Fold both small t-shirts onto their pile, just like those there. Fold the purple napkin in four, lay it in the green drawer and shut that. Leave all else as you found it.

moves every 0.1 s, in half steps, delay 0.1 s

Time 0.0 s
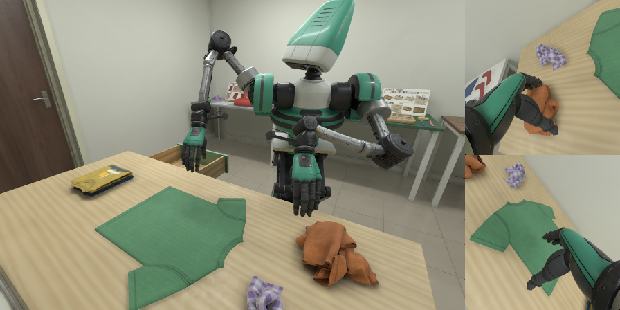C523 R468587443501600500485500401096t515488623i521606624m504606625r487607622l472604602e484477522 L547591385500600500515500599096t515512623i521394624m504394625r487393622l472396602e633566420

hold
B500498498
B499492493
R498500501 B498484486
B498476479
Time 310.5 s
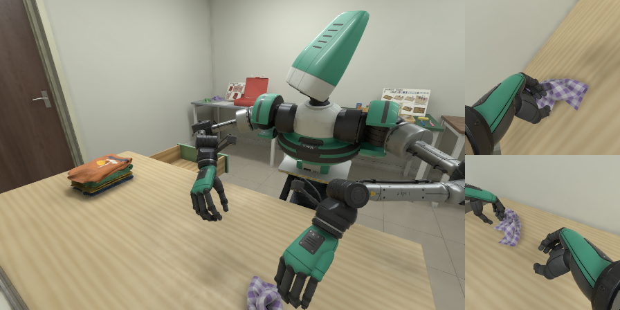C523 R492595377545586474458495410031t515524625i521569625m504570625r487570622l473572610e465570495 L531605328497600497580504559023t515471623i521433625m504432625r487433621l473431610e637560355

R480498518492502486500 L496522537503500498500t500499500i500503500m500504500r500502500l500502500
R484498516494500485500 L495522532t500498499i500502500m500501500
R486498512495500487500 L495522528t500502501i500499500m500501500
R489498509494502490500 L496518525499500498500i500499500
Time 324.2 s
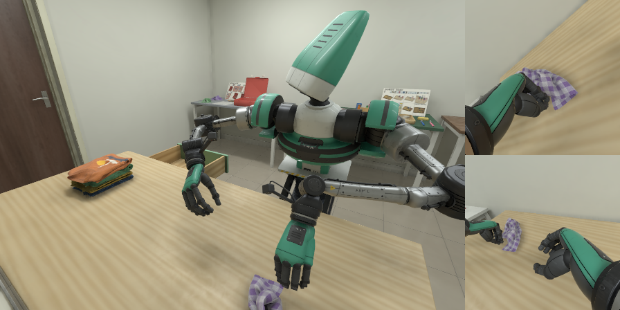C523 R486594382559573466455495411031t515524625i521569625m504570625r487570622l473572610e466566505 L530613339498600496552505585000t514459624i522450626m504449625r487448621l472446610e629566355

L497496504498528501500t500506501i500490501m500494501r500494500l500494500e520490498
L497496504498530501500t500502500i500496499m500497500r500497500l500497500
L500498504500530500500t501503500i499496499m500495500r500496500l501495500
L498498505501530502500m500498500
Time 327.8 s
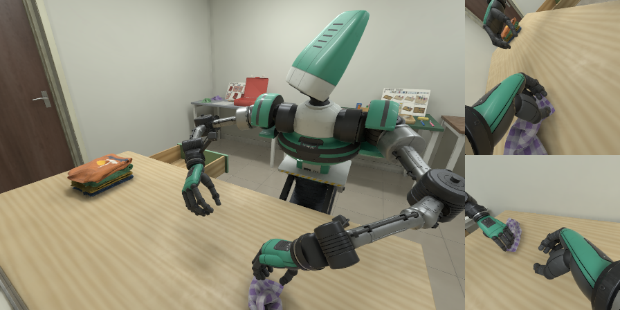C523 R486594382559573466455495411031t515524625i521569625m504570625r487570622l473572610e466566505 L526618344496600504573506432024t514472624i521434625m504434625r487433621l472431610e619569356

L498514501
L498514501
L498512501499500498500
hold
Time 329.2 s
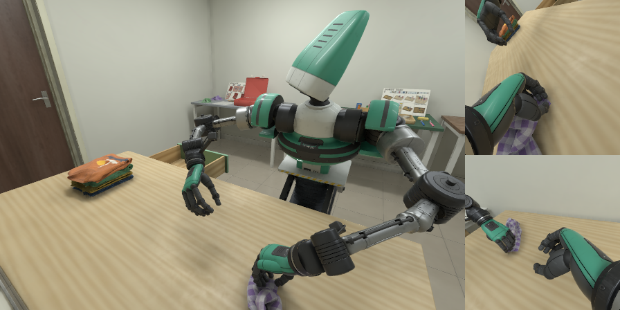C523 R486594382559573466455495411031t515524625i521569625m504570625r487570622l473572610e466566505 L526622344496600504573506432006t516461622i521441624m504439624r487440621l472438610e618571357

L499498503502500503500i500501500m500501500r500502500l500502500
L498498501503500505500t500499500
L498500501505498504500i499501500
L499500503505500504500t500498500i499501500m500501500r500501500l500501500
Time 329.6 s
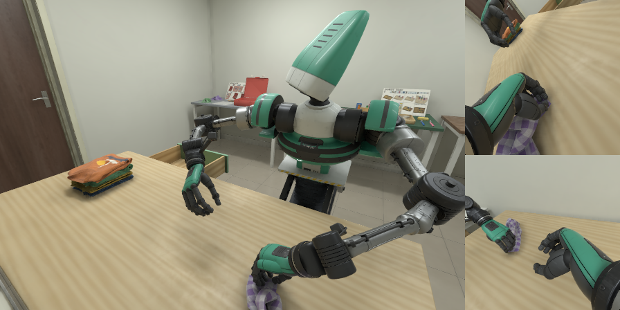C523 R486594382559573466455495411031t515524625i521569625m504570625r487570622l473572610e466566505 L525622345493600507573510432003t516459621i521442624m504440624r487442621l472440610e618572357

L499500503505500504500i500502500m500501500r500501500e503498498
L498498501505500504500t499504503i501499502m500502501r500504500l500504500
L500498500505500504500t499504503i501499502m500502501r500505500l500506500
L500500500503500505500t499502502i500501501m500503501r500505500l500506500
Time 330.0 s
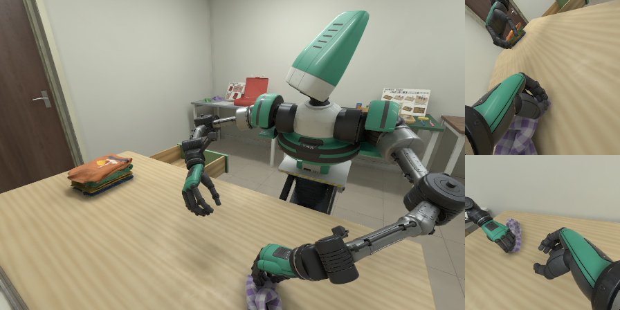C523 R486594382559573466455495411031t515524625i521569625m504570625r487570622l473572610e466566505 L524622345490599510573515433001t516458622i521443624m504441624r487444621l472442610e619572357

L503502501502500503500t499499501i500505500m500504500r500505500l501506499
Lt499498501i500505500m500505500r500505500l501505499
Lt500497501i500505500m500505500r500504500
Lt500496500i500506499m500505500l500501500
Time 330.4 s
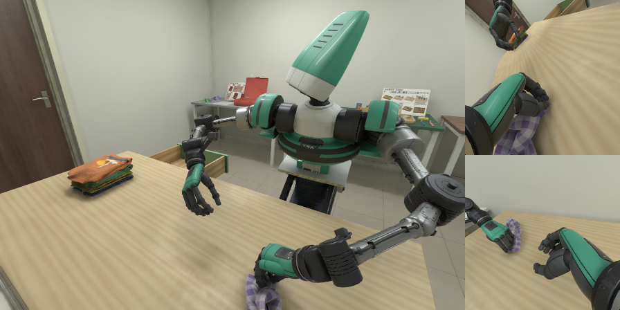C523 R486594382559573466455495411031t515524625i521569625m504570625r487570622l473572610e466566505 L525622345487598512572518433000t515458624i521446626m504446625r487451622l472450609e620573357

Lt500495500i500507499m500505500
Li499505499m500503500
Lt500496498i499503499m500500499
L498504501502498499500t500500499i499500500m500498499r500498500l500498500
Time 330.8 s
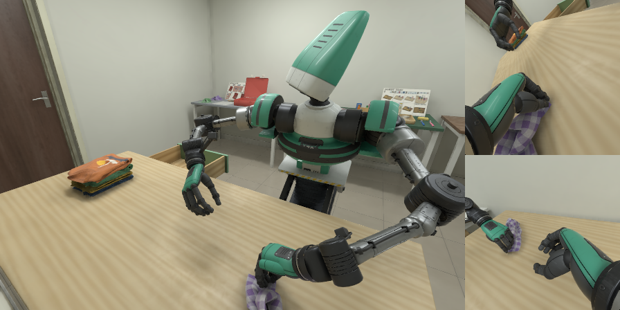C523 R486594382559573466455495411031t515524625i521569625m504570625r487570622l473572610e466566505 L525621345487598512572518433000t515457626i522448626m504450626r487453622l472451609e620572357

L495504503502494499500t500498498i500502499m500500499
L493504504502492499500t500504499i500497499m500496500r500492500l500492500
L495502503502494499500t500502499i500499499m500498500r500494500l500495500
L495502503502494499500t500508499i500494499m500493500r500492500l500493500
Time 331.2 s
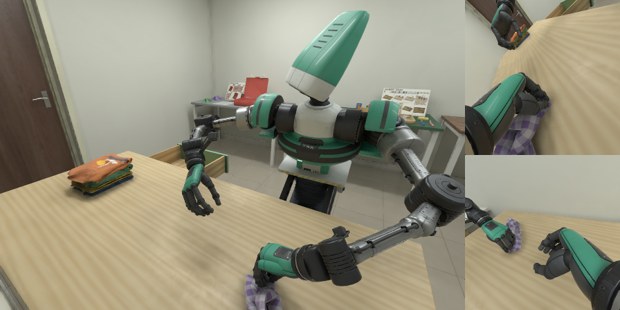C523 R486594382559573466455495411031t515524625i521569625m504570625r487570622l473572610e466566505 L524622346487598512574518436000t515459625i521447626m504448625r487450621l472448609e620573357

L495500503502494499500t500505500i500497500m500497500r500497500
L496500505502492499500t500510500i500493500m500493500r500493500l500492500
L496500505502492499500i500496500m500496500r500496500l500495500
L497500504501494497500t501512500i500493500m500493500r500492500l500493500
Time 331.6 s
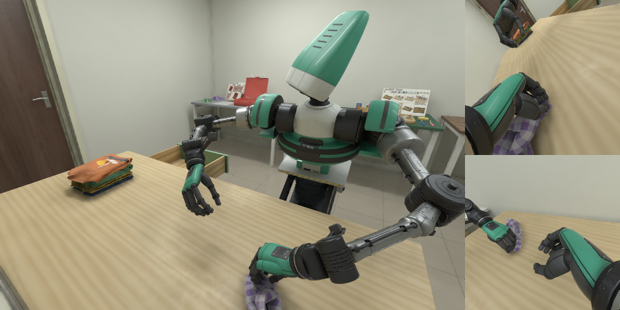C523 R486594382559573466455495411031t515524625i521569625m504570625r487570622l473572610e466566505 L523621346487598513578518440008t515464624i521442625m504442625r487442621l472440609e620573357

L497500502501494497500i500496500m500497500r500496500l500497500
L495500503502494499500t501512500i500494500m500494500r500494500l500494500
L495500503502494499500t500509501
hold
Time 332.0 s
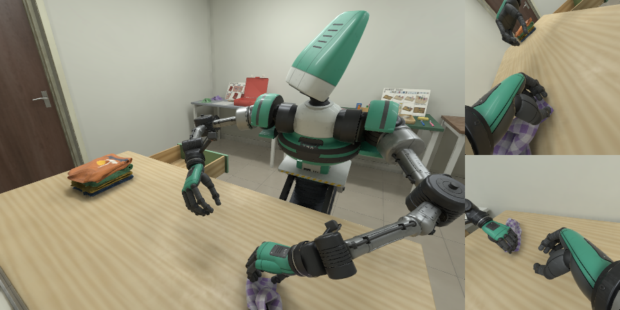C523 R486594382559573466455495411031t515524625i521569625m504570625r487570622l473572610e466566505 L522621347488598514581518444024t515474623i521435625m504435625r487435621l472433609e621573357

Lm500501500r500501500l500501500
Lt500496500i500502500r500506500l500506500
Lt501490499i499505499m500503499
Lt501489498i499505499m500503499
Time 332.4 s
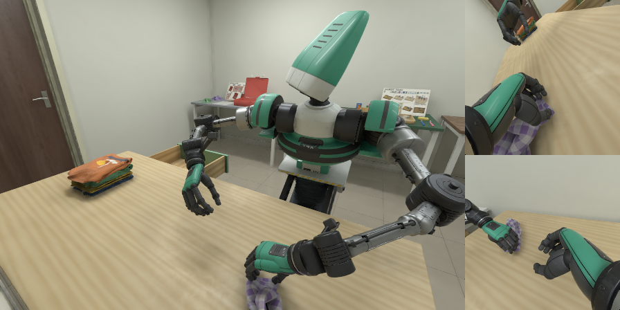C523 R486594382559573466455495411031t515524625i521569625m504570625r487570622l473572610e466566505 L521621347488598514582517445029t515477624i521433625m504434625r487435621l472432609e621573357

Lt500491498i500504499r500502500l500502500
Li500503500m500502500r500502500l500502500
Lt500500501i500501500
Lt499508503i500494501m500496501r500493500l500493500
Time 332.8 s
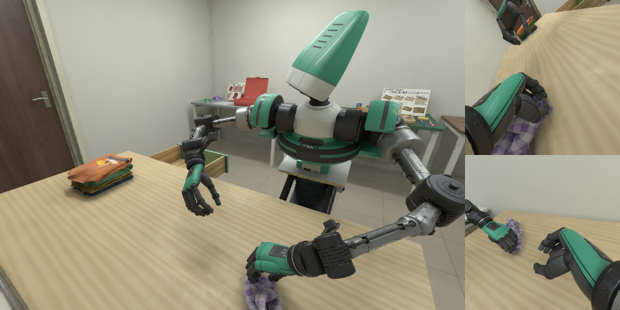C523 R486594382559573466455495411031t515524625i521569625m504570625r487570622l473572610e466566505 L521621347488598514582517445013t516466621i521439624m504437624r487439621l472437609e621573357

hold
L500500500498498497500
L500504500496496493500t500504501
L498506501495496491500t500505500
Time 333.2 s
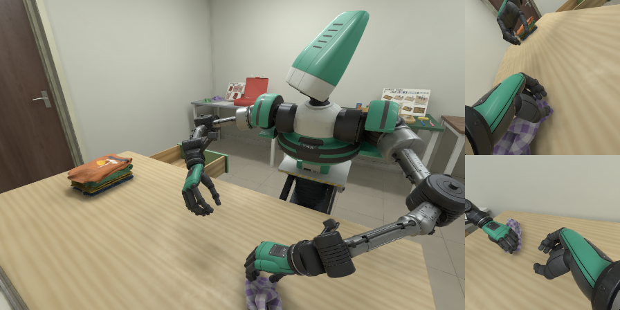C523 R486594382559573466455495411031t515524625i521569625m504570625r487570622l473572610e466566505 L521621347489599513582516445023t515471624i521433625m504433625r487433621l472430609e621572357

L500508500494498490500t500505501
L500510500492498491500t500505501
L500510500492498491500t500506501
L502510499496498493500
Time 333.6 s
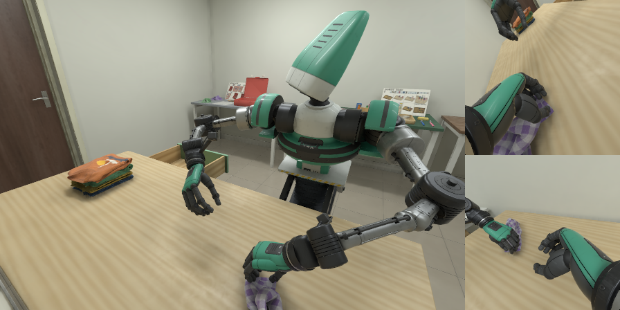C523 R486594382559573466455495411031t515524625i521569625m504570625r487570622l473572610e466566505 L521622347495600508584508447023t515471624i521433625m504433625r487432621l472430609e619571357

Lt500507501
Lt500507502
Lt500505501i500501500m500501500r500501500l500501500
Lt500498500i500502500r500506500l500506500
L502508499t501490498i500506499m500504499
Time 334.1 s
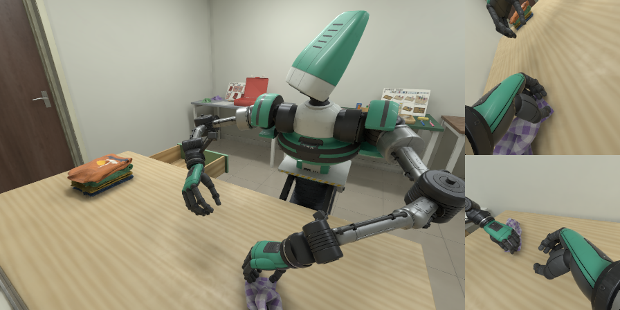C523 R486594382559573466455495411031t515524625i521569625m504570625r487570622l473572610e466566505 L521622347498600506585505447023t515471624i521433625m504433625r487432621l472430609e618570357

Lt502483495i500509497m500505498
Li500508498m500505499r500502500l501502500
Lt501491497i500505499m500504500r500502500l501502500
Lt500498500r500502500l500503500
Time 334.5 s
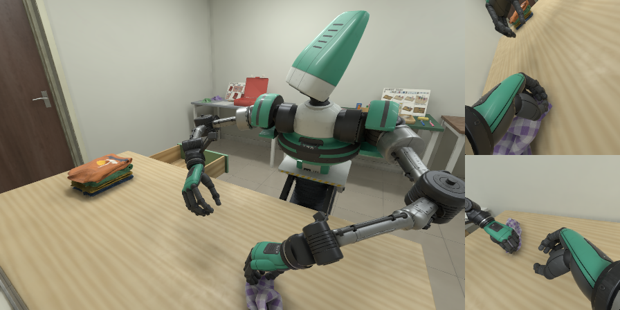C523 R486594382559573466455495411031t515524625i521569625m504570625r487570622l473572610e466566505 L521622347498600507585505447002t517457620i521442623m504438623r487438621l472436609e618570357

Lt500498500i500502500m500502500r500503500l500503500
Lt499500501r500503500l500503500
L500504500t500498500i500503500m500503500
Lr500502500l500502500
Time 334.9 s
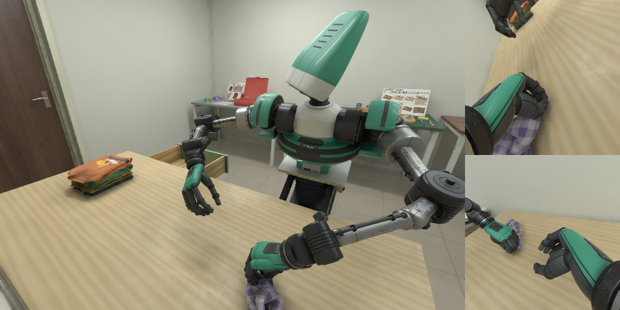C523 R486594382559573466455495411031t515524625i521569625m504570625r487570622l473572610e466566505 L521622347498600507585505447000t517455620i521443623m504440624r487442621l472440609e618570357

Lt499501501i500501500r500502500l500502500
Lt499503502m500501501r500502500l500502500
Lt499505502i500499501
Lt499505502i500498501r500501500l500501500
Lr500502500l500502500
Lt499504501
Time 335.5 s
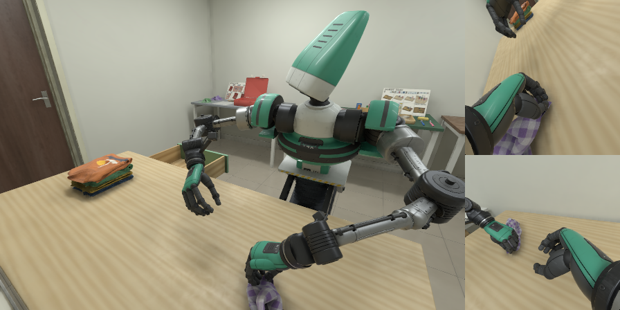C523 R486594382559573466455495411031t515524625i521569625m504570625r487570622l473572610e466566505 L521622347498600507585505447002t516460622i521443625m504442624r487445621l472443609e618570357

Lr500501500
Lt499505501i500499500m500499501r500497500l500497500
L503506501t499505502i500499501r500494500l500494500
Lt500502501r500499500l500499500
L500506500t500495499i500504499m500501500r500502500l500502500
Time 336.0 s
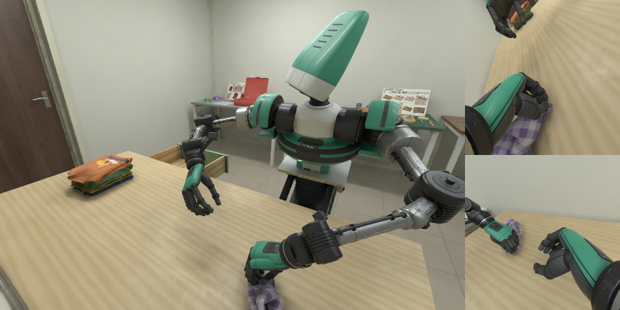C523 R486594382559573466455495411031t515524625i521569625m504570625r487570622l473572610e466566505 L521622347498600507585505447005t515461623i521441625m504442625r487443621l472441609e618570357

Lt501488496i499509497m500503499r500504500l500504500
Lt502484494i499510496m500504498r500503500
Lm500504499
hold
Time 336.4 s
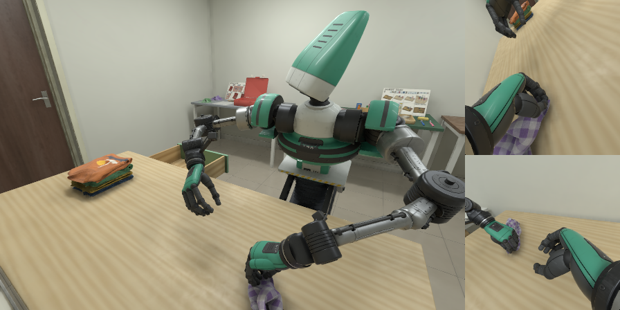C523 R486594382559573466455495411031t515524625i521569625m504570625r487570622l473572610e466566505 L520622348498600507585505447000t515455621i520447624m504444624r487447621l472444609e618570357

L503504501501500502500l500501500
Lm500504499
L502504499502500499500r500501500
hold
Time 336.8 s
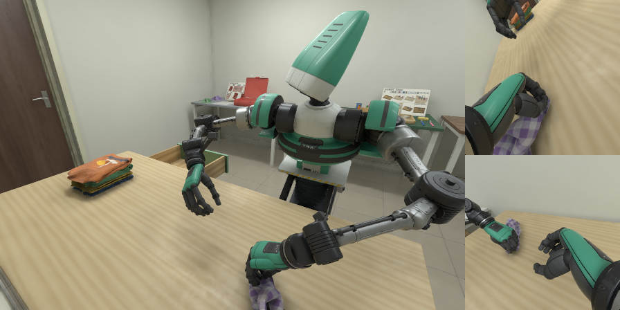C523 R486594382559573466455495411031t515524625i521569625m504570625r487570622l473572610e466566505 L520622348497600507585506447000t515455621i520447624m504444624r487447621l472445609e618570357

hold
L502498499500498500500
L503492501500496500500
L504486500500496500500
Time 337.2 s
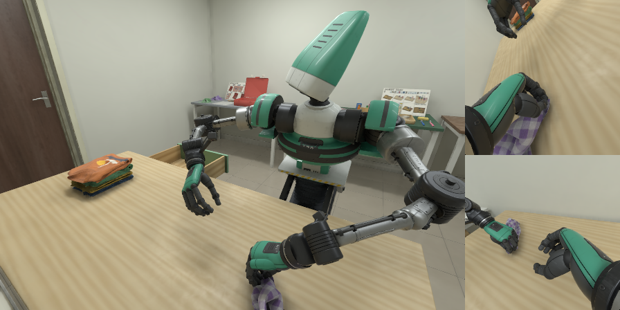C523 R486594382559573466455495411031t515524625i521569625m504570625r487570622l473572610e466566505 L520622347497600507585506448000t515455621i520446624m504445624r487448621l472445609e618570357

L503480498498496501500i500507498
L503478498498494501500
L502476499498494501500l500501500
L503476498500494500500t502489496m500504499e509482495
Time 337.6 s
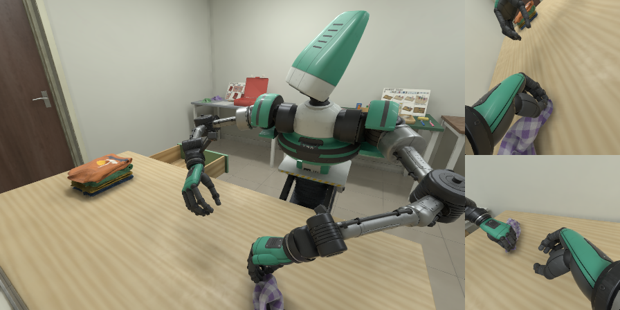C523 R486594382559573466455495411031t515524625i521569625m504570625r487570622l473572610e466566505 L521618347497600506587506451000t515454621i521446624m504444624r487448621l472445609e621569356

L503478498500494500500
L502482499r500501500
L503486501498498501500t502489495i499508497m501505498l501501500
hold
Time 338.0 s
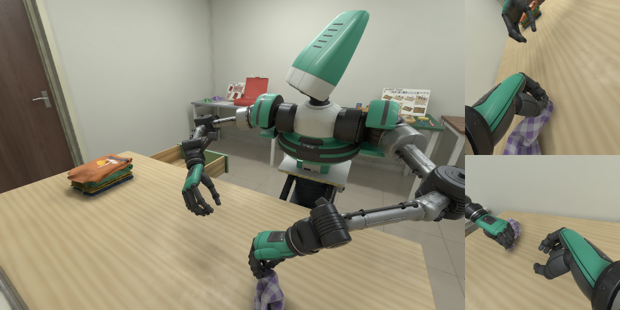C523 R486594382559573466455495411031t515524625i521569625m504570625r487570622l473572610e466566505 L522613347496600506589506454000t515454622i521446625m504445625r487449621l472446609e622566355

L502498499500498500500
hold
hold
hold
hold
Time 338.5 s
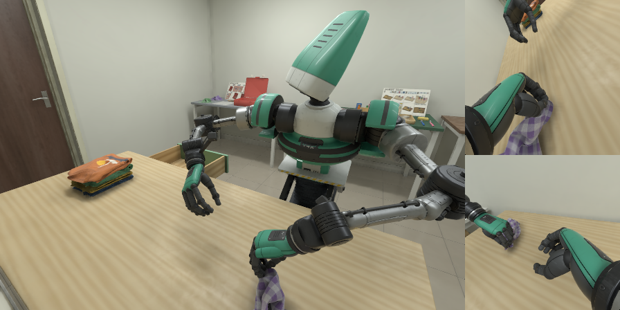C523 R486594382559573466455495411031t515524625i521569625m504570625r487570622l473572610e466566505 L522613347496600505589506455000t516454621i520446625m504445625r487449621l473447609e623566355

hold
hold
hold
hold
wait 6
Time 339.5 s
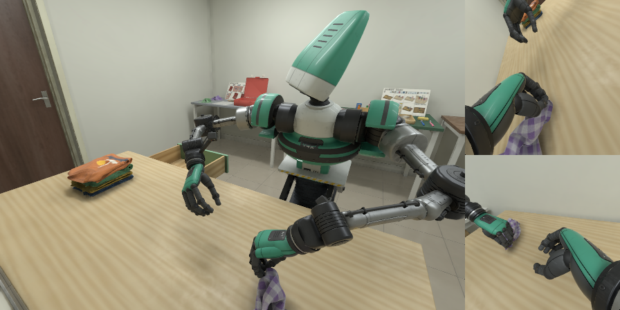C523 R486594382559573466455495411031t515524625i521569625m504570625r487570622l473572610e466566505 L522613347496600505589506455000t516453621i520445625m504445625r487449621l473447609e623566355

hold
hold
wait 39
L503486496500496500500
L502474492500492500500
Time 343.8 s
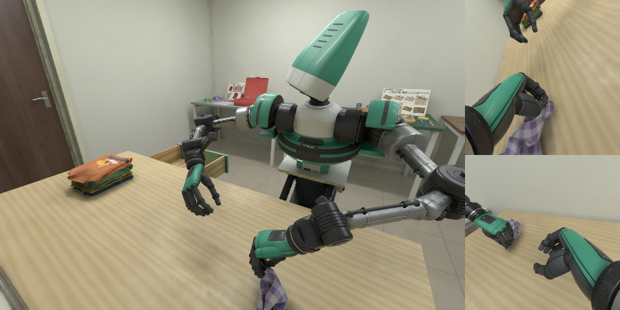C523 R486594382559573466455495411031t515524625i521569625m504570625r487570622l473572610e466566505 L522613347496600505589506455000t516452621i520445625m504445625r487449621l473447609e623566355

L504468486499490503500
L504466486499490503500
L506462485499488503500
L506460485499486503500
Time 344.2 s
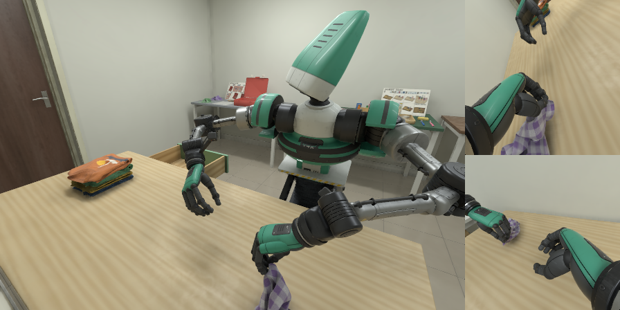C523 R486594382559573466455495411031t515524625i521569625m504570625r487570622l473572610e466566505 L523606344494600505592507462000t516452621i520444625m504445625r487449621l473447609e625563355

L506456485499484503500
L508452486499484503500
L509450488499484503500e519474496
L509450488499484503500e520472498
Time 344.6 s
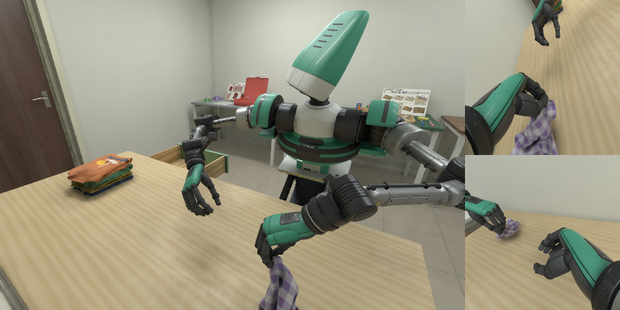C523 R486594382559573466455495411031t515524625i521569625m504570625r487570622l473572610e466566505 L524596341491600503596509473000t516452621i520444625m504445625r487449621l473447609e629560354

L508448489499482503500
L509444491500482504500
L510442494500480504500
L513440495499480507500
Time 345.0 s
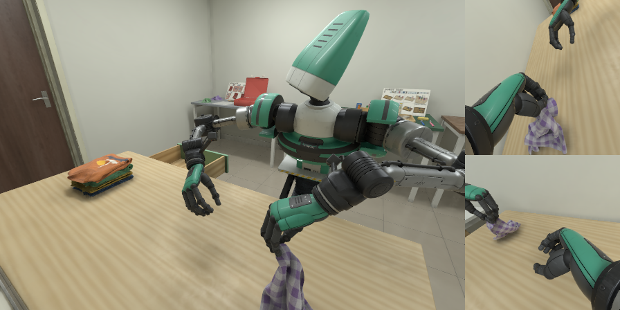C523 R486594382559573466455495411031t515524625i521569625m504570625r487570622l473572610e466566505 L526585338488599502598512486000t516452621i521444625m504445625r487449621l473447609e633554354

L513440495498478508500
L514440497499476510500
L514438501499478510500e530474504
L515438503500478509500e528472505
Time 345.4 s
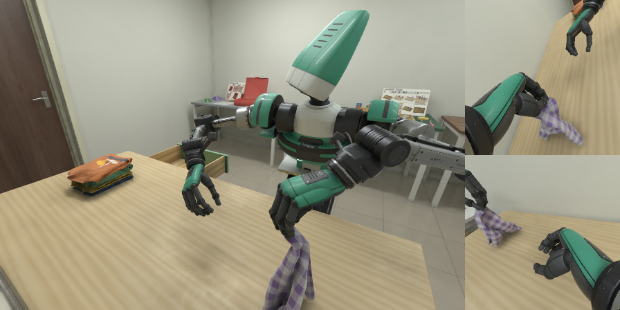C523 R486594382559573466455495411031t515524625i521569625m504570625r487570622l473572610e466566505 L528571337482598498598518503000t516452621i521444625m504445625r487449621l473447609e639550354

L515438503500476509500
L514438504499476510500
L512440505498478508500
L510442506498478508500
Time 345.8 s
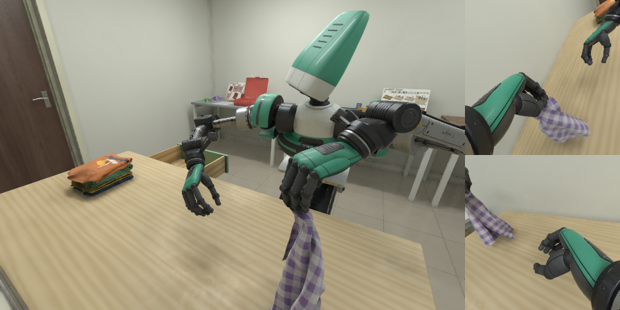C523 R486594382559573466455495411031t515524625i521569625m504570625r487570622l473572610e466566505 L531558338475597494595526520000t516452621i521444625m504445625r487449621l473447609e645545355

L509442509498478508500
L508442509498478508500
L506446510498480508500
L506448510495480507500e500474504
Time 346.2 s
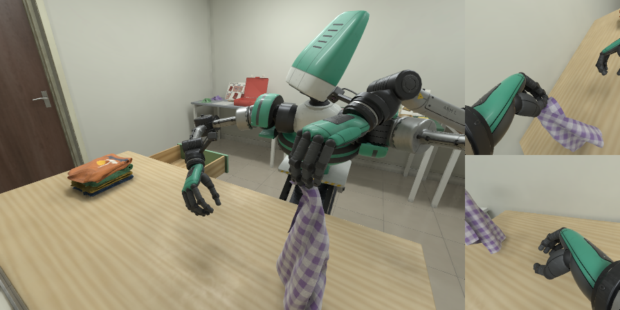C523 R486594382559573466455495411031t515524625i521569625m504570625r487570622l473572610e466566505 L533545339470595488588532535000t516452621i521444625m504445625r487449621l473447609e647541356

L507450512495482507500e503474505
L507452512497482506500e497478504
L506458510496484505500e495478503
L504460511496484505500
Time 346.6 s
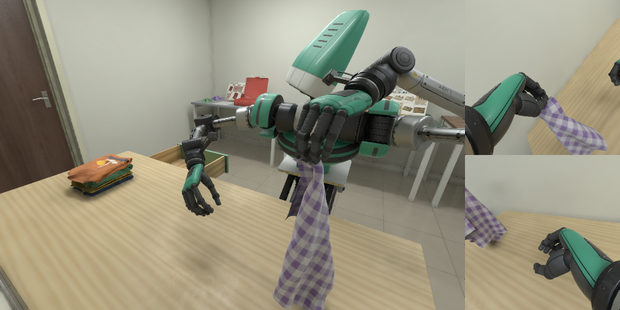C523 R486594382559573466455495411031t515524625i521569625m504570625r487570622l473572610e466566505 L534535342467593481580538546000t516452621i521444625m504445625r487449621l473447609e647536357

L506462510497484506500
L506462510497486506500
L505468509497488504500
L505472509497490504500
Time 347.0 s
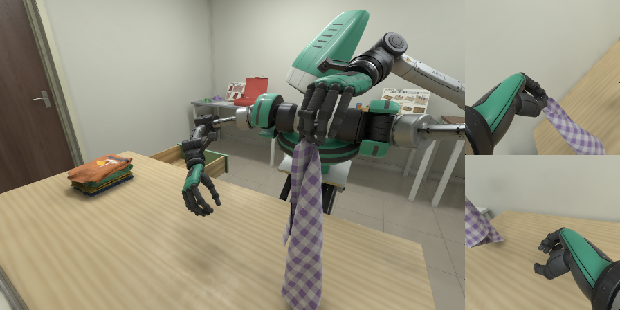C523 R486594382559573466455495411031t515524625i521569625m504570625r487570622l473572610e466566505 L535527343466591475573542553000t516452621i521444625m504445625r487449621l473447609e646532358

L503484505
L501494502
hold
hold
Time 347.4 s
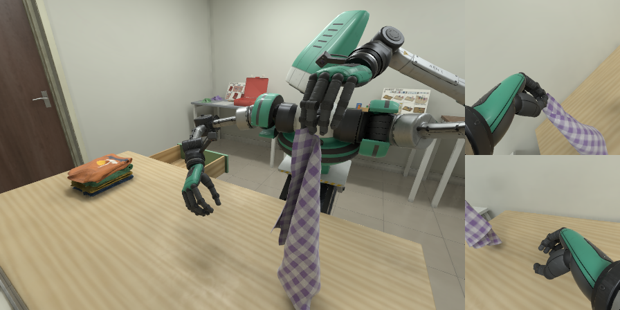C523 R486594382559573466455495411031t515524625i521569625m504570625r487570622l473572610e466566505 L536524344466590473571544555000t516452621i521444625m504445625r487449621l473447609e645530358

hold
hold
hold
hold
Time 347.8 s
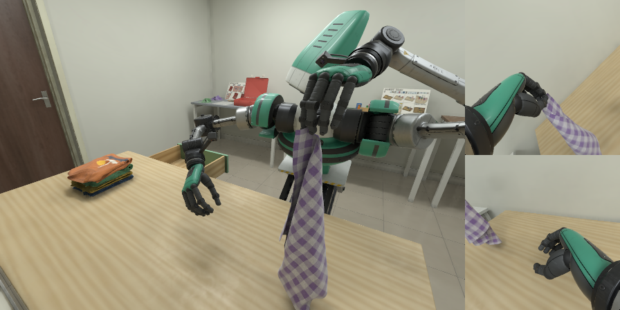C523 R486594382559573466455495411031t515524625i521569625m504570625r487570622l473572610e466566505 L536524344466590473571544555000t516452621i521444625m504445625r487449621l473447609e645530358

hold
hold
hold
hold
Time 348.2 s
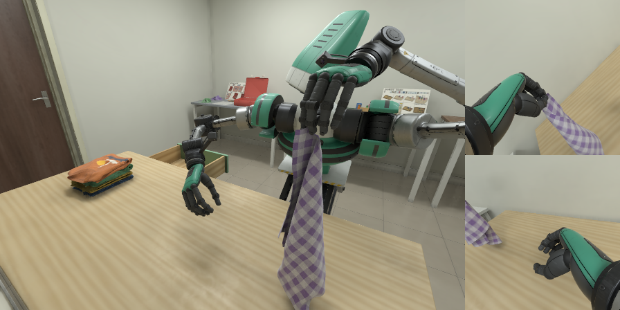C523 R486594382559573466455495411031t515524625i521569625m504570625r487570622l473572610e466566505 L536524344466590473571544555000t516452621i521444625m504445625r487449621l473447609e645530358

hold
hold
hold
hold
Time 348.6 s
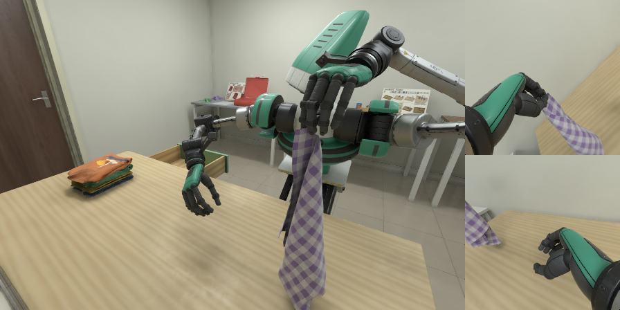C523 R486594382559573466455495411031t515524625i521569625m504570625r487570622l473572610e466566505 L536524344466590473571544555000t516452621i521444625m504445625r487449621l473447609e645530358

hold
hold
hold
hold
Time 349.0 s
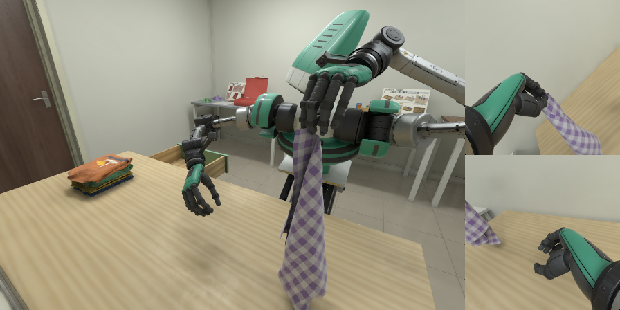C523 R486594382559573466455495411031t515524625i521569625m504570625r487570622l473572610e466566505 L536524344466590473571544555000t516452621i521444625m504445625r487449621l473447609e645530358

hold
hold
hold
hold
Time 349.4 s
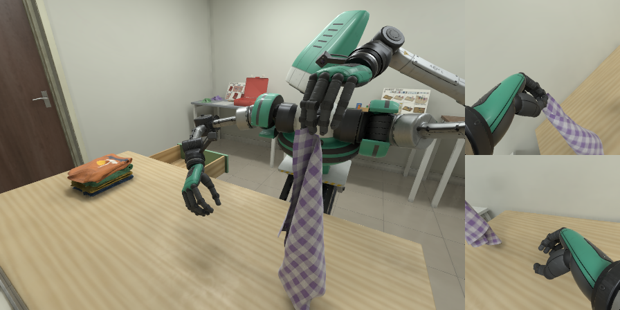C523 R486594382559573466455495411031t515524625i521569625m504570625r487570622l473572610e466566505 L536524344466590473571544555000t516452621i521444625m504445625r487449621l473447609e645530358

hold
hold
hold
hold
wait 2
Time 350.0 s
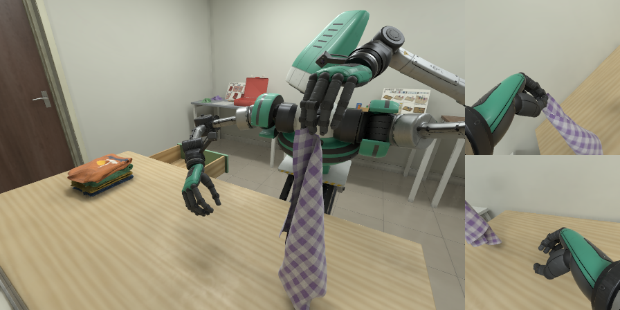C523 R486594382559573466455495411031t515524625i521569625m504570625r487570622l473572610e466566505 L536524344466590473571544555000t516452621i521444625m504445625r487449621l473447609e645530358

hold
hold
hold
hold
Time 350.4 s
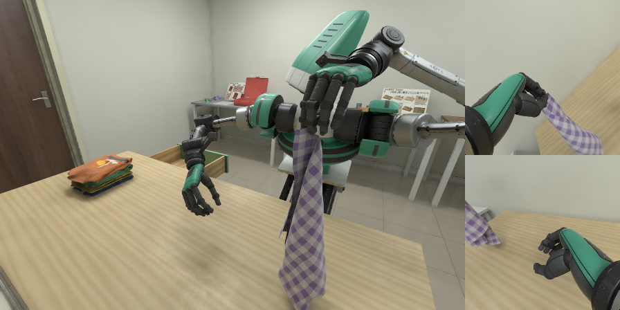C523 R486594382559573466455495411031t515524625i521569625m504570625r487570622l473572610e466566505 L536524344466590473571544555000t516452621i521444625m504445625r487449621l473447609e645530358

hold
hold
hold
hold
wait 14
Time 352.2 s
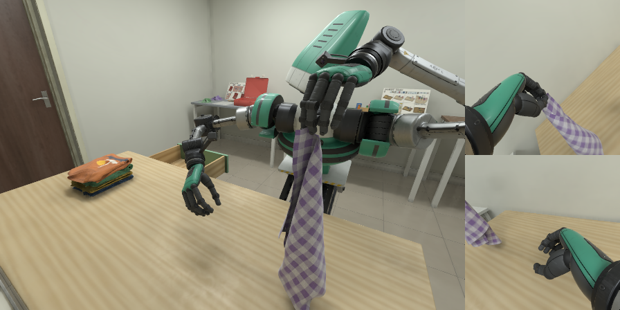C523 R486594382559573466455495411031t515524625i521569625m504570625r487570622l473572610e466566505 L536524344466590473571544555000t516452621i521444625m504445625r487449621l473447609e645530358

hold
hold
hold
hold
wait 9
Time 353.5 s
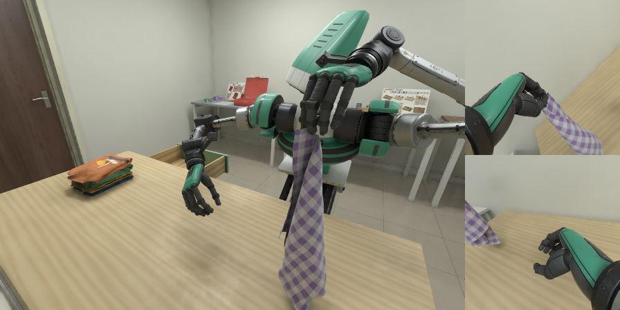C523 R486594382559573466455495411031t515524625i521569625m504570625r487570622l473572610e466566505 L536524344466590473571544555000t516452621i521444625m504445625r487449621l473447609e645530358

hold
hold
hold
hold
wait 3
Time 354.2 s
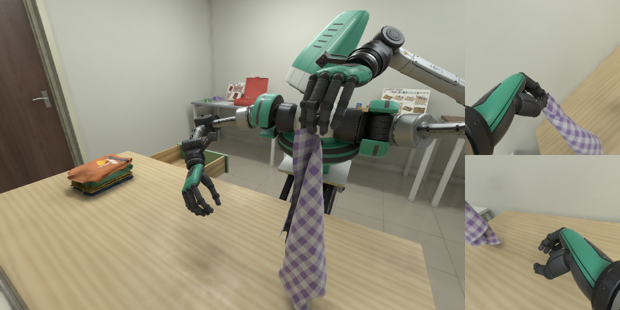C523 R486594382559573466455495411031t515524625i521569625m504570625r487570622l473572610e466566505 L536524344466590473571544555000t516452621i521444625m504445625r487449621l473447609e645530358

hold
hold
hold
hold
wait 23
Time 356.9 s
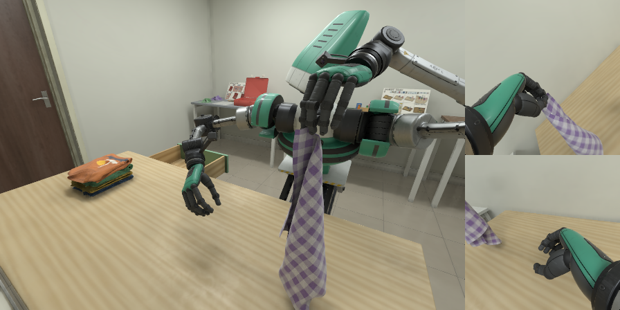C523 R486594382559573466455495411031t515524625i521569625m504570625r487570622l473572610e466566505 L536524344466590473571544555000t516452621i521444625m504445625r487449621l473447609e645530358

hold
hold
hold
hold
